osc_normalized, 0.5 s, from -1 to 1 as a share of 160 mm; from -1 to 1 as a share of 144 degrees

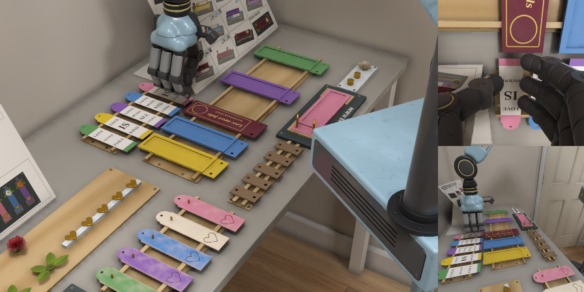R 690 259 56, -1 0 -100, -50 86 0, 19, tips 0 -22 176, 30 20 178, 0 21 178, -30 21 178. Camera -551 719 853, 73 -33 -60, -41 -91 -1

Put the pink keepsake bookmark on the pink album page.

[0.027, 0.036, -0.020, 0.000, 0.000, 0.012, 0.74, 0.000, -0.032, 0.009, 0.000, 0.015, -0.003, 0.000, 0.006, 0.001, 0.000, 0.006, 0.001]
